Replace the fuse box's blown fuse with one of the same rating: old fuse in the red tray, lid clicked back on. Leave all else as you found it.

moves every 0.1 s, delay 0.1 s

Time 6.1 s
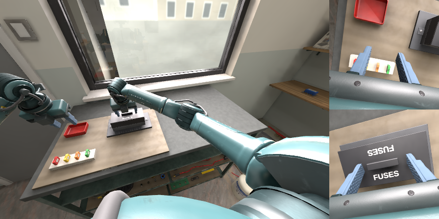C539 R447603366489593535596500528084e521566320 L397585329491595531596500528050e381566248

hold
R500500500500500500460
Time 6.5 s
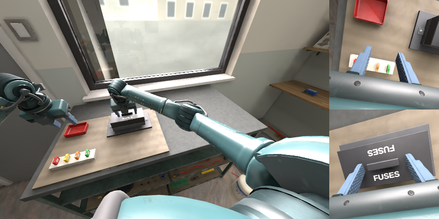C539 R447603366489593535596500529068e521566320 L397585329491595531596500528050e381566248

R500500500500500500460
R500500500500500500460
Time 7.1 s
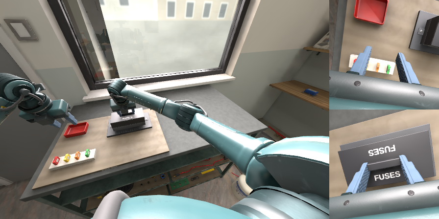C539 R447603366489593535596500529059e521566320 L397585329491595531596500528050e381566248

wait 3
R502494500
R502489500
R502483500
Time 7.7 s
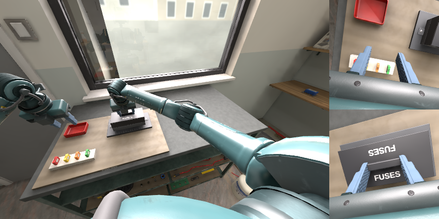C539 R447603366489593535596500529059e522566319 L398585329491595531596500528050e382566248

R502477500 L501499499
R501477500
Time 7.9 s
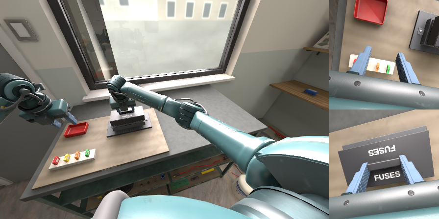C539 R447597366489593535596500529059e521563321 L397585329491595531596500528050e381566248

R503474501
R519476503
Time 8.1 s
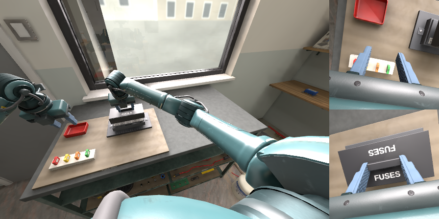C539 R448592366489593535596500529059e522561321 L398585329491595531596500528050e381566248

R537483506 L502500501500500500472
R549492509 L512504510
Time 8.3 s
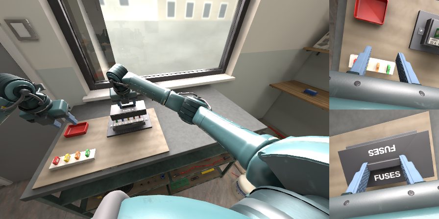C539 R458588368489593535596501529059e528561324 L398585330491595531596500528044e381566248

R552498510 L523509520
R552501510e543512504 L532512527501500501500e522507526
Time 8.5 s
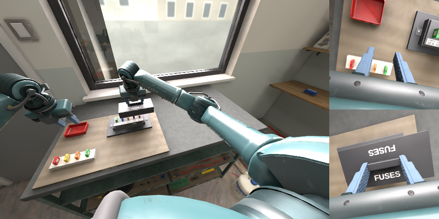C539 R469587370489593535596501529059e539563326 L404588335491595531596500528026e384567252

R552501510 L537513531502500501500
R552501509500500499500 L539515532502500501500
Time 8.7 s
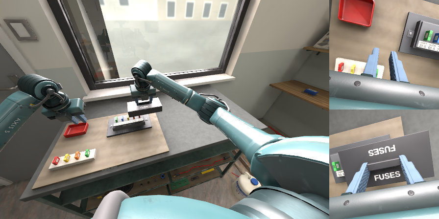C539 R478587372489593535596501529059e548565326 L410590340490594532596500528022e390568259

R552500509 L539514532
R552500509 L538514532502500500500
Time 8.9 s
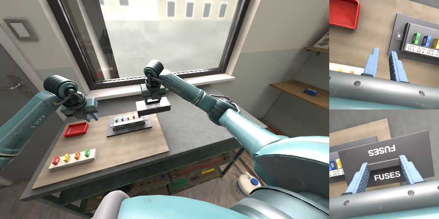C539 R489587374489593535596500529059e558566325 L419593347490594533596501528022e396569265

R551500509 L537513530502500500500
R542500508 L530511524
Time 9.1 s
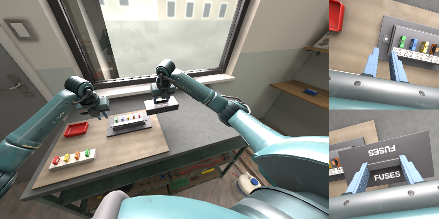C539 R503588376489593535596500529059e567566323 L429597355490593534596500528022e403568270

R532500506 L522508518502500500500
R517500503 L511504510
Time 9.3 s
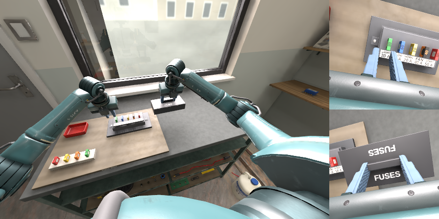C539 R509588377489593535596500529059e573566322 L433598358490593535596500528022e407568273

R505499501
R500499500 L500500500500500500500
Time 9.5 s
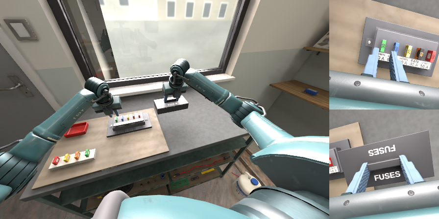C539 R509587377489593535596500529059e574566322 L433598358490593535596500528022e408568274

hold
L502500501
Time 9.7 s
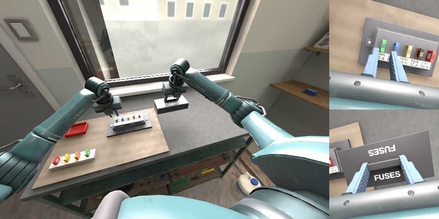C539 R509588377490593535596500529059e574566322 L433598358490593535596500528022e408568274

L514501505
L528502509
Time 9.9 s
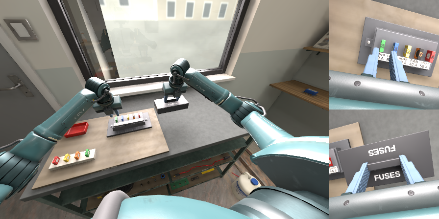C539 R509587377490593535596500529059e574566322 L435598359490593535596500528022e410567275

L538502513
L540502514
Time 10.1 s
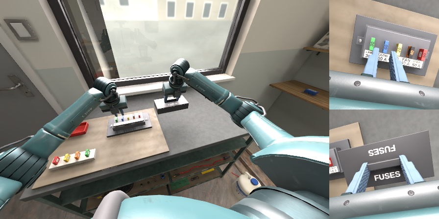C539 R509588377490593535596500529059e574566322 L446599363490593535596500528022e416566278

L535506513
L527511512
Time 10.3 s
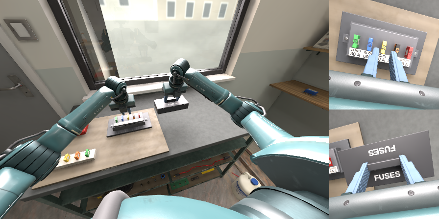C539 R509588377490593535596500529059e574566322 L451600365490593535596500528022e423565281

L515515509
L504517506
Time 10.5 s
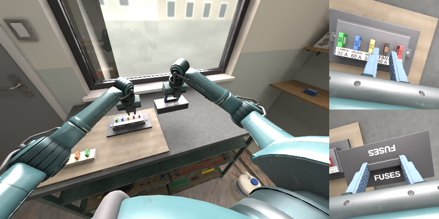C539 R509588377490593535596500529059e574566322 L455603367490593535596500528022e427565282

L498518504
L498516504
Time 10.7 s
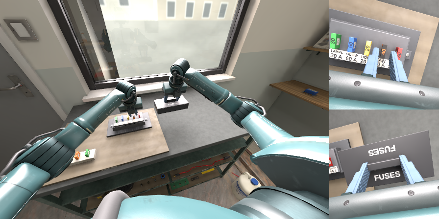C539 R509588377490593535596500529059e574566322 L455607368490593535596500528022e428566282

L500510502
L500504501
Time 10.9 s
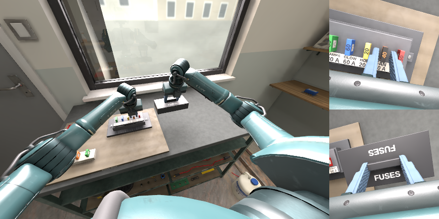C539 R509588377490593535596500529059e574566322 L455610368490593535596500528022e428566282

Le503504499
L500500500501500500478
